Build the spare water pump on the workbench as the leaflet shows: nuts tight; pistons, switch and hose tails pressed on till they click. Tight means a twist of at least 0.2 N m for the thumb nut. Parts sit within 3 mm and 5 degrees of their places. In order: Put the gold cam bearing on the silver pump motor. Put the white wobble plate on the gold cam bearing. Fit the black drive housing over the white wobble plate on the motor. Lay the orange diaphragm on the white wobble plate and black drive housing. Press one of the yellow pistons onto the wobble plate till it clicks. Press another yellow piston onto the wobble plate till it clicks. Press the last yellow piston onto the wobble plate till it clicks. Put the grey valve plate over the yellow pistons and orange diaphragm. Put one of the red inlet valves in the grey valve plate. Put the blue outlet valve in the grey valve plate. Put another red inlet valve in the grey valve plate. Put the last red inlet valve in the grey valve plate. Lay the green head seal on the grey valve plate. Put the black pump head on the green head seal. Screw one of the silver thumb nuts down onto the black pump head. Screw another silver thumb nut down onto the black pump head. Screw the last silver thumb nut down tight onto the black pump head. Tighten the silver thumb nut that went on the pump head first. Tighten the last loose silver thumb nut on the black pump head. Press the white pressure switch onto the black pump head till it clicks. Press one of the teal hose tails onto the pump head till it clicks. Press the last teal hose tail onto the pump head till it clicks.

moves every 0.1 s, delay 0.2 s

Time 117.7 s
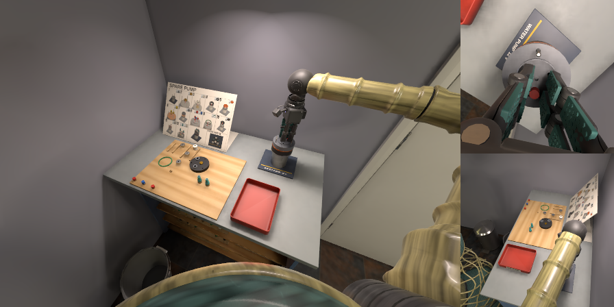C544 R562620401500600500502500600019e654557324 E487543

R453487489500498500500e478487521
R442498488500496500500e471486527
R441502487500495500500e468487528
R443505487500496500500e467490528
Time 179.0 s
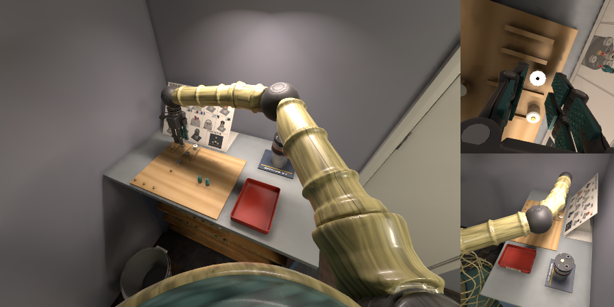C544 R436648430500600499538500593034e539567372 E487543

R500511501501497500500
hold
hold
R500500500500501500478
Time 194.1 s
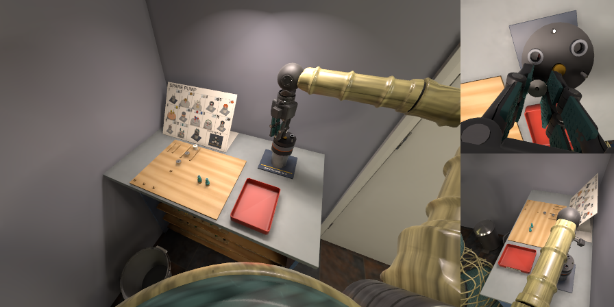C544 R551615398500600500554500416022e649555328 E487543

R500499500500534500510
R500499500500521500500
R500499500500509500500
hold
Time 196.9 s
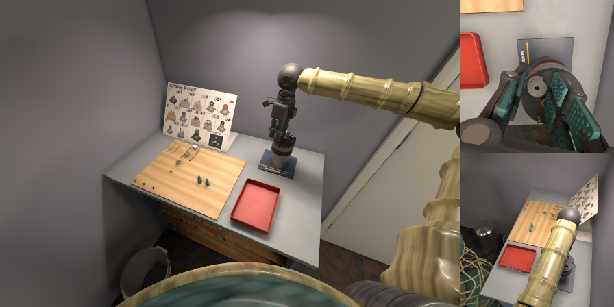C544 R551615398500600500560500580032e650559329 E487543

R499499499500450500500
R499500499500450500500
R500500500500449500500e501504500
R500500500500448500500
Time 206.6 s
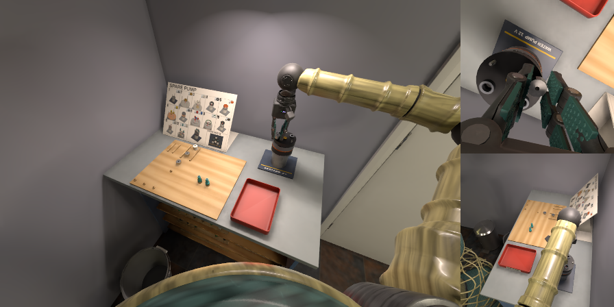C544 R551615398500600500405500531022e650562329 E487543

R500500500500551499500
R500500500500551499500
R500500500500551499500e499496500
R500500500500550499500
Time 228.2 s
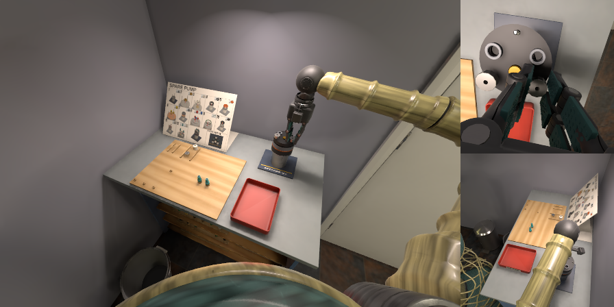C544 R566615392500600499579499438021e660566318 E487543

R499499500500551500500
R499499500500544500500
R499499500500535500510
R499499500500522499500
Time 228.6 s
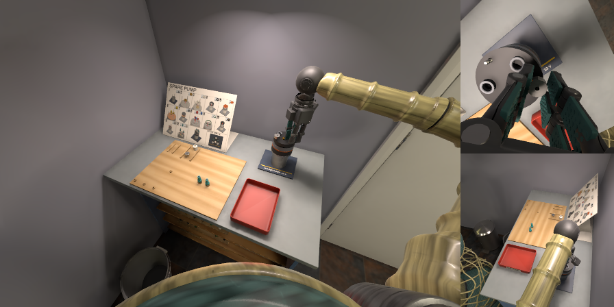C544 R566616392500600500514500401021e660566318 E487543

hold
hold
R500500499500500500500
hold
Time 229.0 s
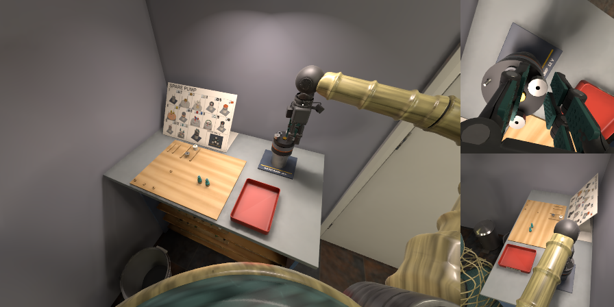C544 R566615392501600499480500402031e660565318 E487543

hold
R499500500500498500500e501505500
R499500500500486500500
R499500500500473500500
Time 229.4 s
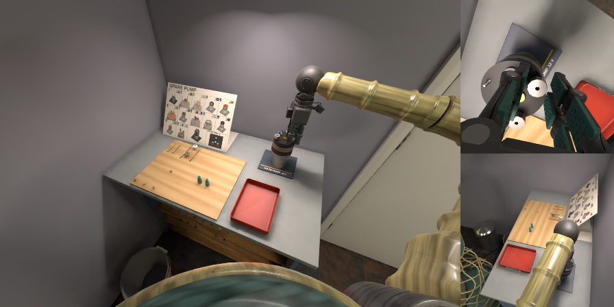C544 R566615392501600499479500402031e660565318 E487543

R499499499500461500500
R499499499500453501500e501502499
R500499499500450501500
R500500500500449500500
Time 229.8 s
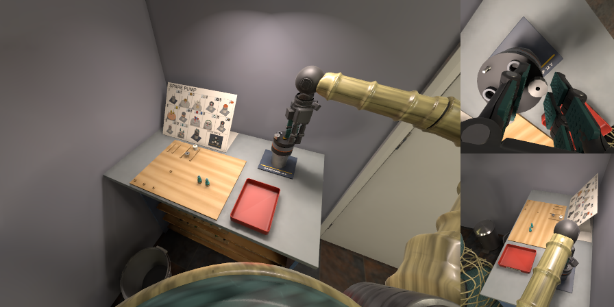C544 R566615392501600500516499401031e660566318 E487543

R499500500500450500500e500503501
R499500500500449500500
R500500500500449500500
R500499499500449500500e500502500
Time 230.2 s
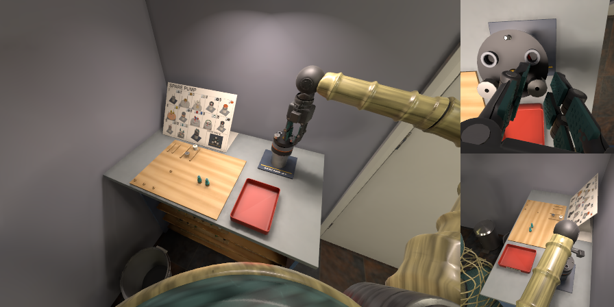C544 R566615392500600500579500439031e660567318 E487543

R499499499500449500500
R499500500500450500500
R499499500500449500500e499501501
R499499499499448500500
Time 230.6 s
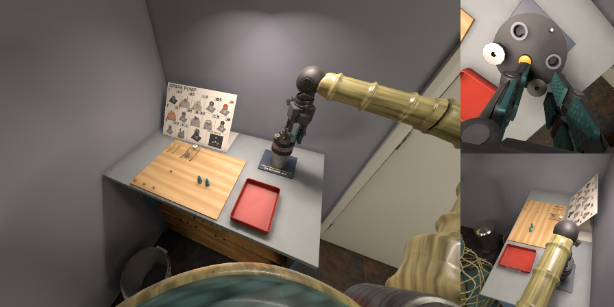C544 R566615392500600500599500511031e660567318 E487543

R499499499499449500500
R499499500500449500500e501503500
R499500500500450500500
R500500500500449500500
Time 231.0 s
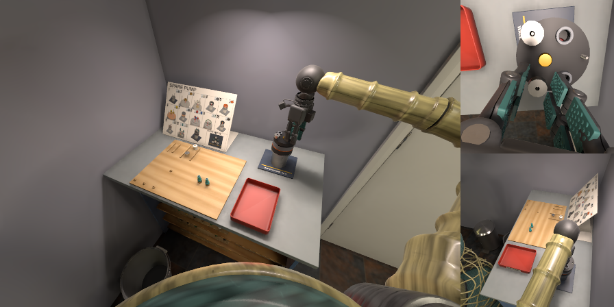C544 R566615392501600499564500577031e660567318 E487543

R500499500500449501500
R499499499500449501500e501503499
R499500499500450500500
R500500500500450500500
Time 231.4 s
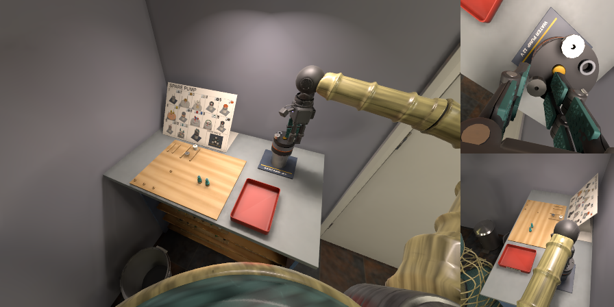C544 R566615392500600500493500600031e660568318 E487543

R499499500500449500500e501503500
R499499499500449500500
R499500499500449500500
R499500500500449500500
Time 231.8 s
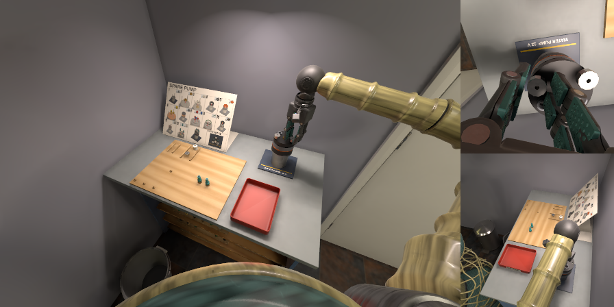C544 R566615392501600500426500568031e660569318 E487543

R499500500500449500500e500502500
R499499500499449501500
R500499499499456500500
R500499500500466500481e500501500
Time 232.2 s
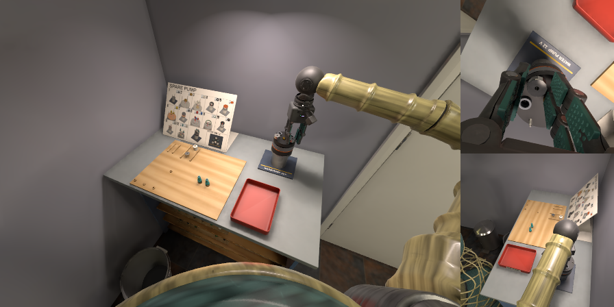C544 R566615392501600500400501497031e660569318 E487543

R499500499500479500500
R499500499500491500500
hold
hold
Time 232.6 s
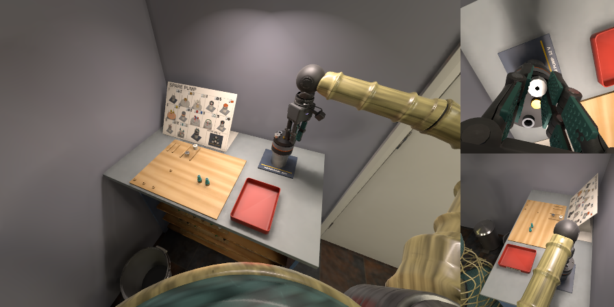C544 R566614392501600500414500449022e660568318 E487543

hold
R499500500500514500500
R499500500500529500500
R499500500500540500500e501502500
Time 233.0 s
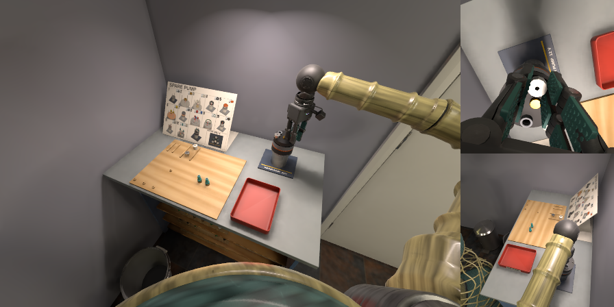C544 R566614392501600500414500449021e660568318 E487543

R499500500500547500500
R499500500500551500500
R499500500500551499500e500500500
R499500500500551499500
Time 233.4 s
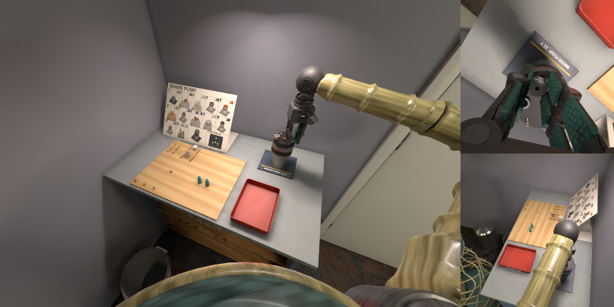C544 R566616392500600500400500509021e660570318 E487543

R499500500500550499500
R499500500500550499500e500498500
R499500500500551499500
R499500500500551499500e500499500
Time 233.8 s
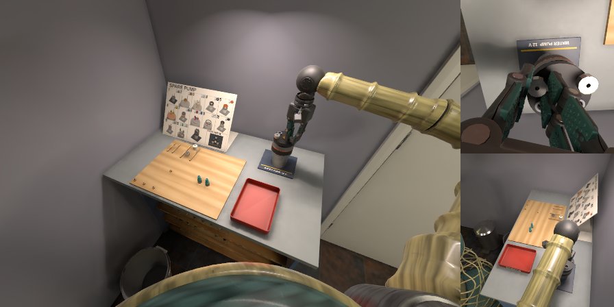C544 R566615392500600500434500575021e660568318 E487543

R499500500500551499500
R499500500500551499500e501502500
R499500500500551499500
R499500500501550500500
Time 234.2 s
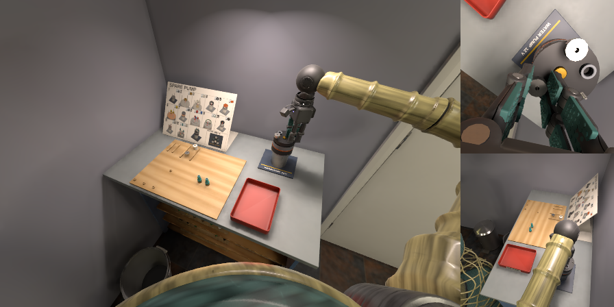C544 R566615392500600500505500600021e660567318 E487543

R499500500501551500500
R499500500500551499500e500499500
R499500500500551499500
R499500500500550499500e501502500
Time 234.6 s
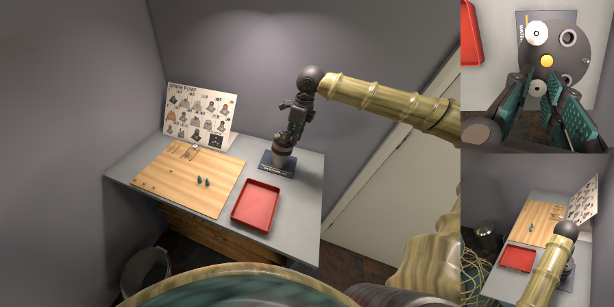C544 R566615392500600500572500569021e660567318 E487543

R499500500500550499500
R499500500500551499500
R499500500500551499500
R499500500501551499500e500500500
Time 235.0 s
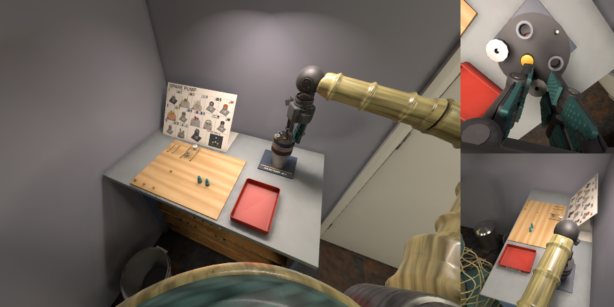C544 R566615392500600499600500500021e660567318 E487543

R499500500500551499500
R499500500500551500500
R499500500500551500500e500501500
R499500500500551499500
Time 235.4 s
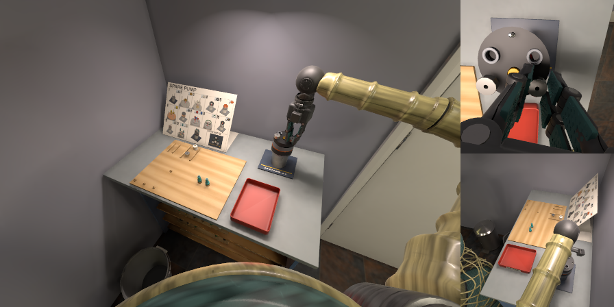C544 R566615392500600500572499431021e660567318 E487543

R499500500500551499500
R499500500500544500500
R499500500501534500510
R499500500500521500500e500501500
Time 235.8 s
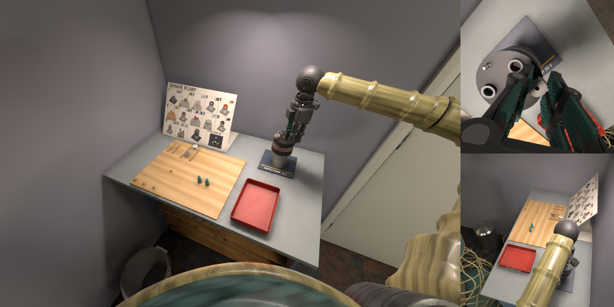C544 R566615392500600499506499400021e660566318 E487543

R499500500500509500500
hold
hold
hold
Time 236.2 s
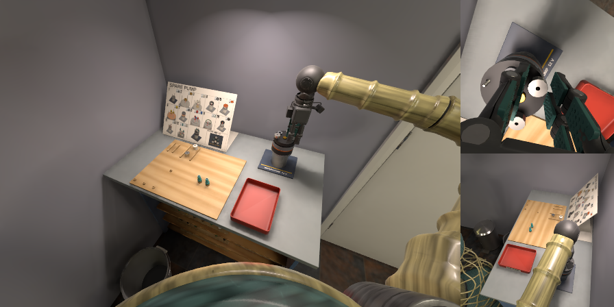C544 R566615392500600500479500402031e660565318 E487543

hold
R500499499500498500500
R500499499500486500500
R499499500500473500500
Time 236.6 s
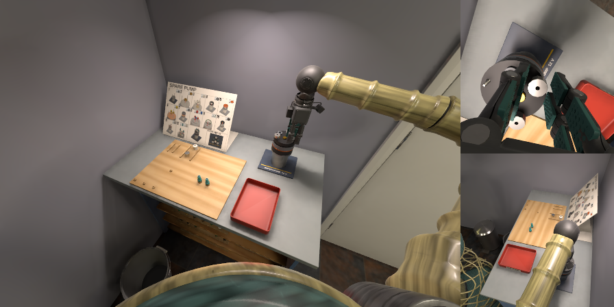C544 R566615392500600500480500402031e660565318 E487543

R499500500500461500500e500503501
R499500500500453500500
R500500499500450500500
R500500499500449500500e500502500
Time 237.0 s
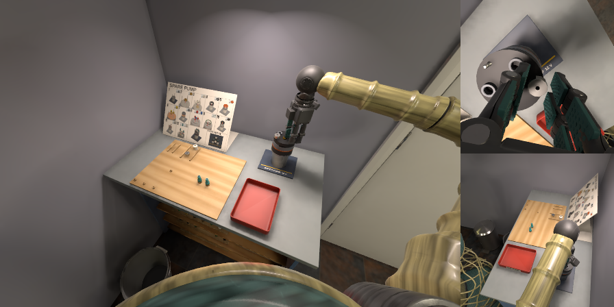C544 R566615392500600500525500403031e660566318 E487543

R499500500500449500500
R499500500500450500500
R499499500500449500500e500503501
R499499499500449500500
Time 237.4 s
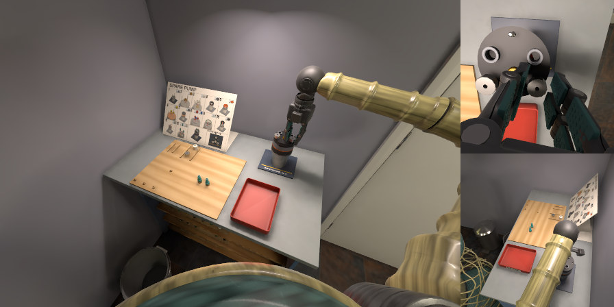C544 R566615392500600500585500447031e660566318 E487543

R499500500499449500500
R500500500499449500500
R500499500500449500500e500502500
R499499499500449501500
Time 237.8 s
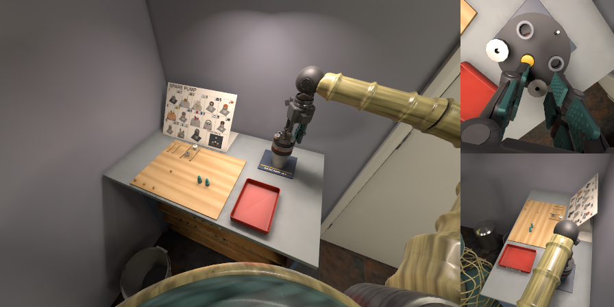C544 R566616392501600499598500520031e660567318 E487543

R499499499500449500500
R499499500500450500500e500504501
R499500500500450500500
R500501499500449500500
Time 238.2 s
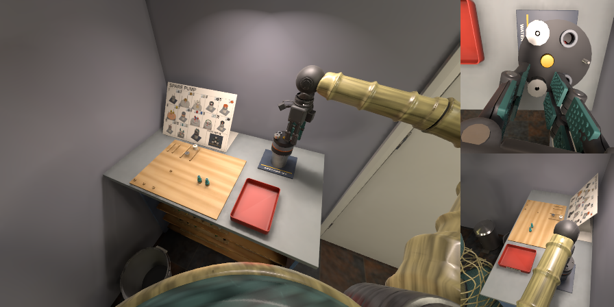C544 R566615392501600500556500583031e660567318 E487543

R500499499500449500500
R499499499500449500500e500501500
R499499500500449501500
R499500500499449501500
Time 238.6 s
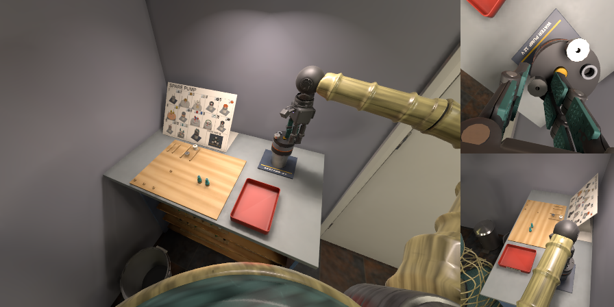C544 R566615392501600500484500599031e660568318 E487543

R500499500500450500500e500504501
R499500499500450500500
R499500499500449500500
R499499500500449500500
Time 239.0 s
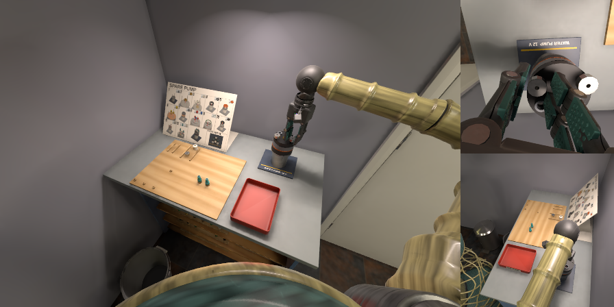C544 R566615392500600500420501560031e660569318 E487543

R499499500500449500500e500501500
R499500500500449501500
R500500500500456501500
R500499499500466500481e499501501
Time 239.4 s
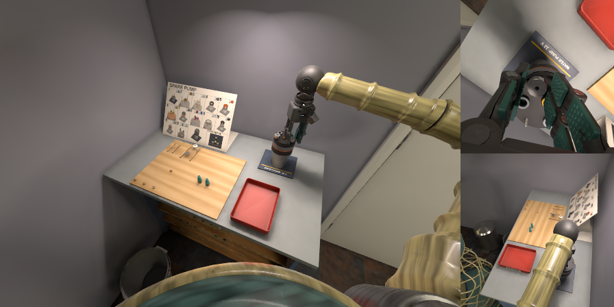C544 R566615392501600500401501488031e660568318 E487543

R499499499500479500500
R499500500500491500500
R499500500
hold
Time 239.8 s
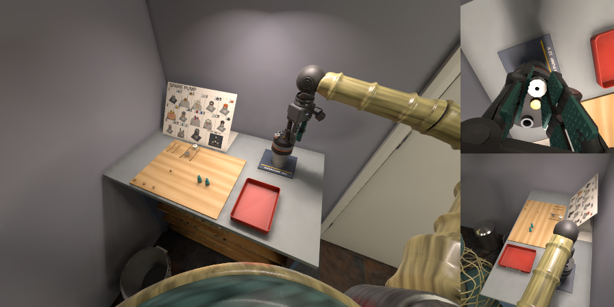C544 R566615392500600500415500447022e660569318 E487543

hold
R499500500500514500500
R499500500500529500500
R499500500500540499500e500502501
R499500500500547499500
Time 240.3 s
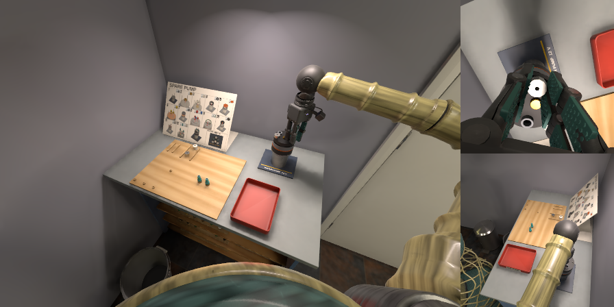C544 R566615392500600500411500454022e660569318 E487543

R499500500500550499500
R499500500500551499500
R499500500500551499500e501502500
R500500500500551499500
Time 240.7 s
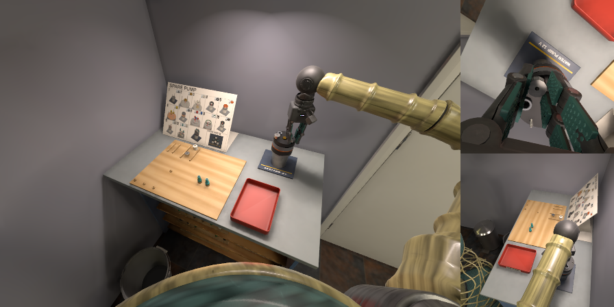C544 R566615392500600500402500518022e660569318 E487543

R500500500500551499500
R500500500500551499500
R499500500500550499500e499499501
R500500500500551499500
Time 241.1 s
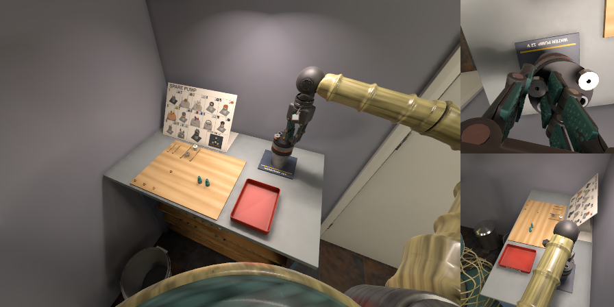C544 R566616392500600500442500581022e660569318 E487543

R500500500500551499500
R500500500500551499500e500499500
R500500500500551499500
R500500499500550499500e500500500
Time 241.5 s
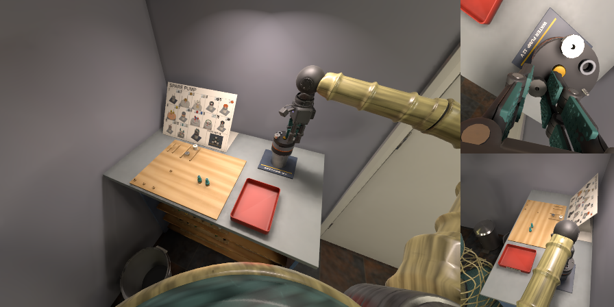C544 R566615392500600500514500599022e660567318 E487543

R499500499500551499500
R499500499500551499500
R499500499500551499500e501501500
R499500499500551499500
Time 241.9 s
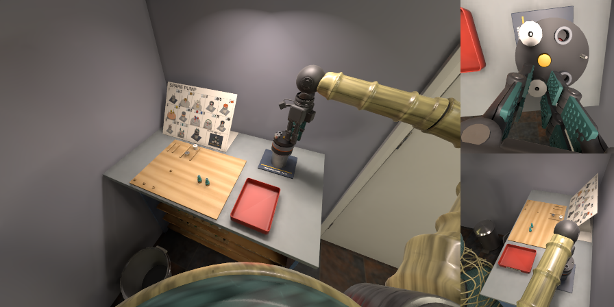C544 R566615392500600500579500562022e660567318 E487543

R499500499500551499500
R499500499500550499500
R499500499500550499500e500501500
R499500499500551499500
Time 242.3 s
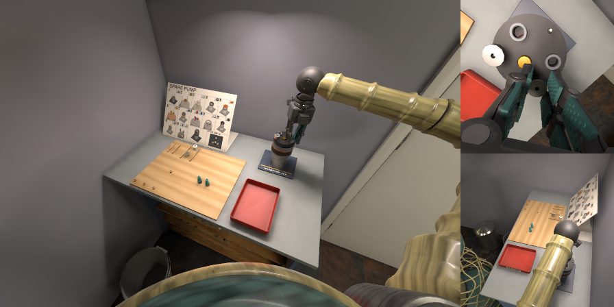C544 R566616392500600500599500490022e660567318 E487543

R499500499500551499500
R499500499500550499500e499498501
R499500500500551500500
R499500500500551500500e500499500
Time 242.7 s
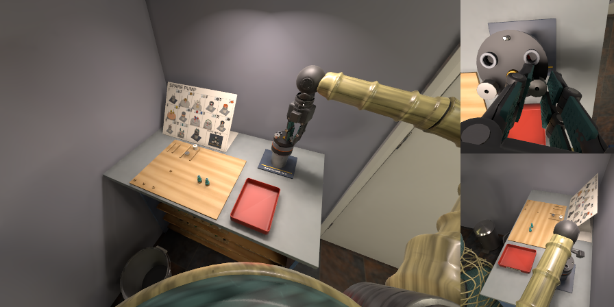C544 R566615392500600500565500424022e660566317 E487543

R499500500500544500500
R499500500500534500510
R499500500500521500500
R499500500500509500500
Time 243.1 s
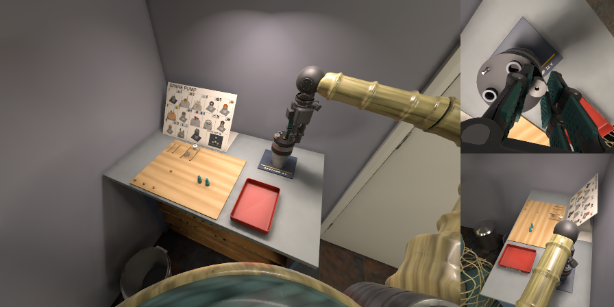C544 R566615392500600500499500400022e660565318 E487543

hold
hold
hold
R499493499e500503501
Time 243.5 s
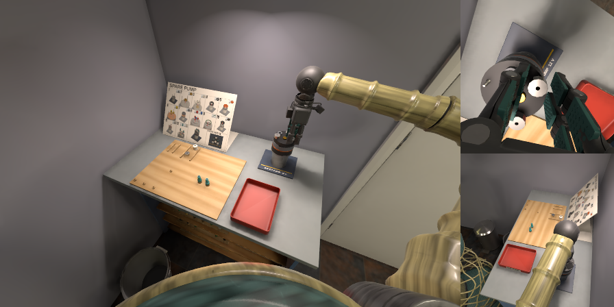C544 R566616392500600500479500402032e660565317 E487543

R497487500500499500500
R483485503500493500500
R466486505500486500506
R450490508500477499500
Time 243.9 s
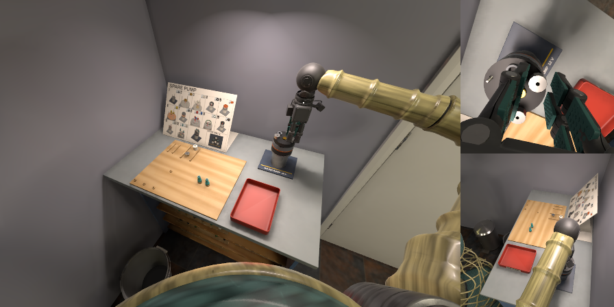C544 R565613392500600500481500402032e659566318 E487543

R442496510500470499500e464488539
R440501510500463500500e462493539
R442505509500458501500e460495537
R443510509500457501500e460499535
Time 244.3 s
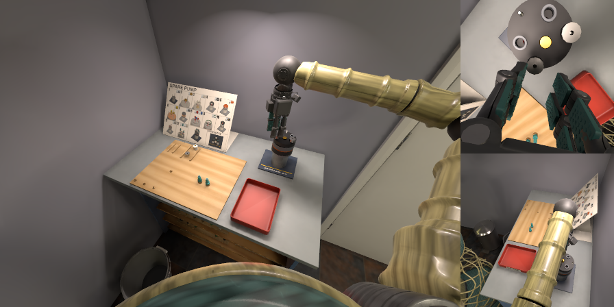C544 R544609396501600500519499402038e648559331 E487543

R444515509500458501500e460503533
R445519509500457501500e459505531
R448521509501455501500e460507528
R448523509501453501500e458510527
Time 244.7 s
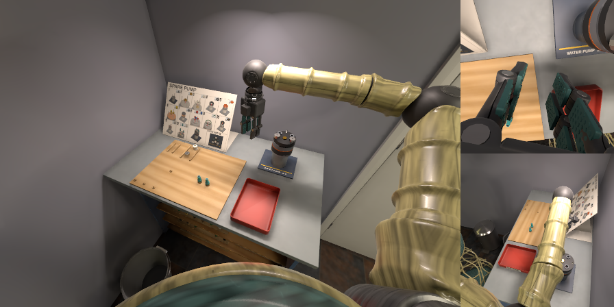C544 R519614400501600499574499432038e630559347 E487543

R447522509500453501500e455510526
R447523508500453501500e454511524
R447522509501453501500e453511522
R448522509501455501500e452513520
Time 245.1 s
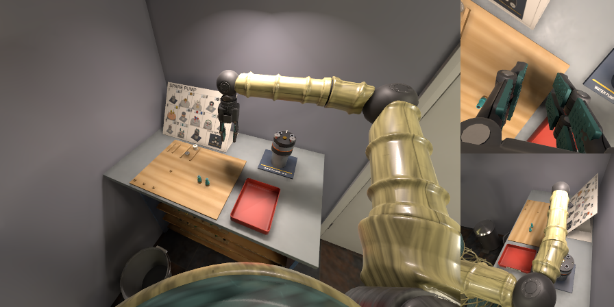C544 R496623404501600499600499496038e611562359 E487543

R448522509500456501500e451515518
R448522509501459501500e452513515
R448522509501462501500e450512513
R450521508501466500500e450515511
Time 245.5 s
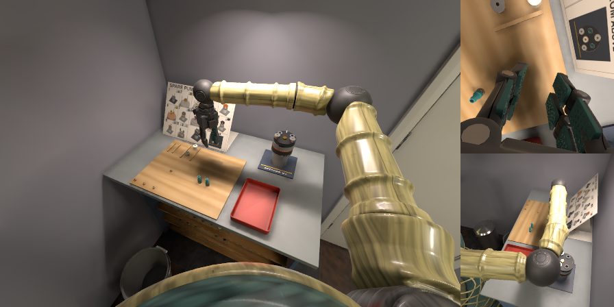C544 R474633408500600499581500559038e590568368 E487543

R453520508501471500500e453514508
R461516507501479501500e461509505
R470513506501485501500e470509503
R481508504501491501500
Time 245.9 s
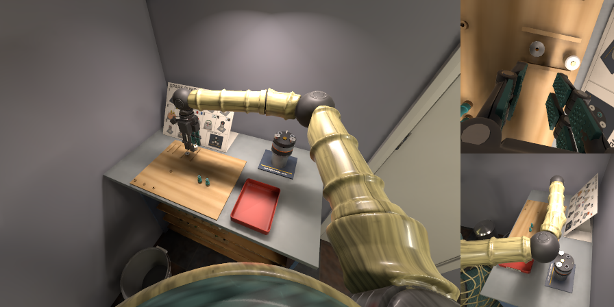C544 R453642411501600499545500589038e568573373 E487543

R489505502501495501500
R495502501
hold
R500500501500500500500
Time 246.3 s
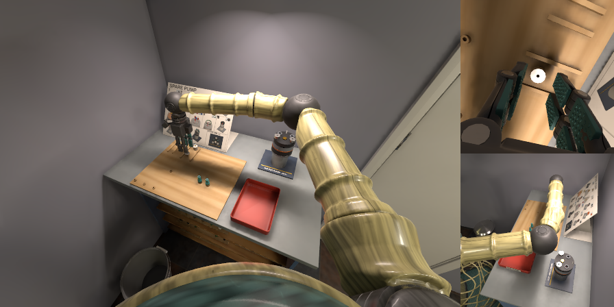C544 R445646412500600500533500594038e558576374 E487543

hold
R500500500
hold
hold
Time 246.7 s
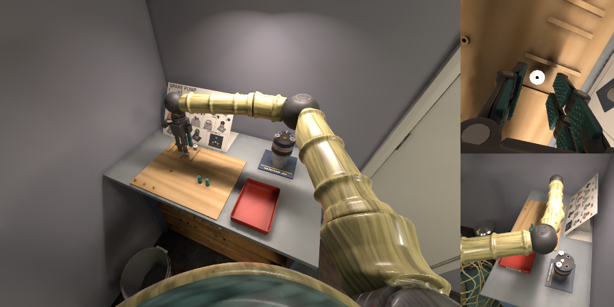C544 R445646413500600500533500594038e558576374 E487543

hold
R501500500
hold
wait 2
R500505499500496500497
